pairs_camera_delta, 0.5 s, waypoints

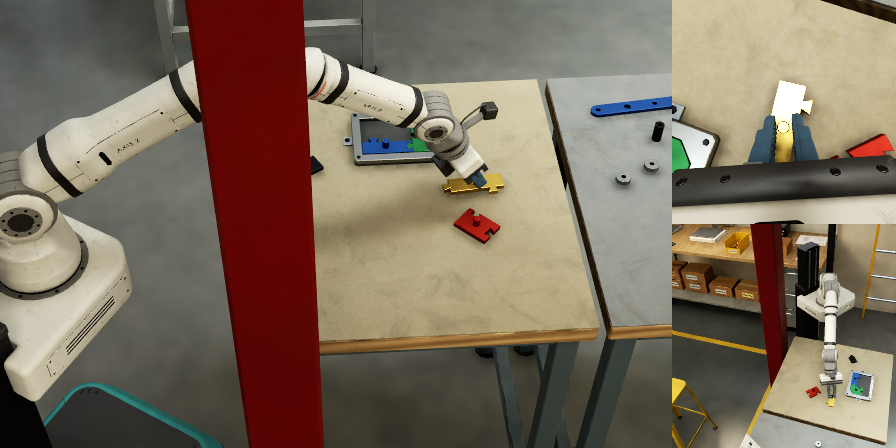R 259 -87 2071, 44 43 79, 46 65 -60, 16. Base. Camera 1517, -2 -67 -75

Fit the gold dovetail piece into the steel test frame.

position x=-2 y=-15 z=-14 rotation rx=+0.5 ry=-0.2 rz=+0.1 grip=-16 | base forward=+0 left=+0 turn_left=+0.0
